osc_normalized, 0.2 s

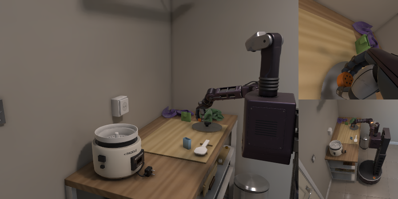R 448 -567 89, 0 1 -100, 76 -65 -1, 24, tips 13 19 104, 21 56 106, 4 57 105, -8 35 47, -18 35 43. Base. Camera 20 975 588, 44 -87 -22, -89 -45 -3

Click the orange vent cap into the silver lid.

[-0.045, -0.287, 0.024, 0.000, 0.001, -0.100, 0.76, 0.000, 0.000, 0.000, 0.000, 0.000, 0.000, 0.000, 0.000, 0.000, 0.000, 0.000, 0.000, 0.000, 0.000, 0.000, 0.000, 0.000, 0.000]
